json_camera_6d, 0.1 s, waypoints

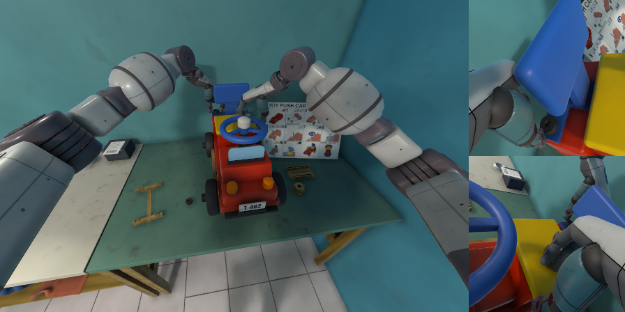R 71 -138 636, -2 74 67, -81 -41 42, 51, tips 21 22 153, 34 94 154, 9 94 154. L -92 -230 762, 6 78 63, -65 51 -56, 4, tips 1 -42 153, 42 -76 154, 9 -56 88. Base. Head -9 41. Camera 1415, 0 -75 -66
{"right": {"position": [0.071, -0.138, 0.636], "rotation": [-0.585, 0.535, -0.609, -0.811, -0.406, 0.422], "gripper": 0.051, "thumb": [0.021, 0.022, 0.153], "index": [0.034, 0.094, 0.154], "middle": [0.009, 0.094, 0.154]}, "left": {"position": [-0.092, -0.230, 0.762], "rotation": [0.755, 0.378, -0.536, -0.653, 0.506, -0.564], "gripper": 0.004, "thumb": [0.001, -0.042, 0.153], "index": [0.042, -0.076, 0.154], "middle": [0.009, -0.056, 0.088]}, "base": [0.000, 0.000, 0.000], "head": [-0.149, 0.722]}

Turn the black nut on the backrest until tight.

{"right": {"position": [0.072, -0.130, 0.642], "rotation": [-0.585, 0.536, -0.608, -0.811, -0.381, 0.444], "gripper": 0.052, "thumb": [0.021, 0.022, 0.153], "index": [0.033, 0.094, 0.155], "middle": [0.009, 0.095, 0.156]}, "left": {"position": [-0.092, -0.230, 0.763], "rotation": [0.762, 0.374, -0.529, -0.645, 0.507, -0.572], "gripper": 0.019, "thumb": [0.020, -0.032, 0.153], "index": [0.024, -0.085, 0.154], "middle": [0.009, -0.056, 0.086]}, "base": [0.000, 0.000, 0.000], "head": [-0.152, 0.720]}
